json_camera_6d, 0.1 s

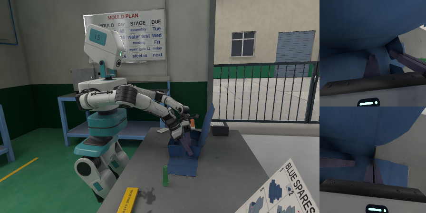R 175 260 1032, 52 85 13, -16 24 -96, 3. L 191 264 1121, 12 92 -38, -25 -34 -91, 0. Base. Camera 544, -4 -97 -23
{"right": {"position": [0.175, 0.260, 1.032], "rotation": [0.841, -0.474, -0.260, -0.159, 0.242, -0.957], "gripper": 0.003}, "left": {"position": [0.191, 0.264, 1.121], "rotation": [0.960, -0.201, -0.193, -0.253, -0.339, -0.906], "gripper": 0.000}, "base": [0.000, 0.000, 0.000]}

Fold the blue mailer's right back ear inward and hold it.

{"right": {"position": [0.168, 0.284, 1.041], "rotation": [0.896, -0.357, -0.262, -0.184, 0.238, -0.954], "gripper": 0.000}, "left": {"position": [0.195, 0.263, 1.133], "rotation": [0.960, -0.202, -0.191, -0.249, -0.318, -0.915], "gripper": 0.000}, "base": [0.000, 0.000, 0.000]}
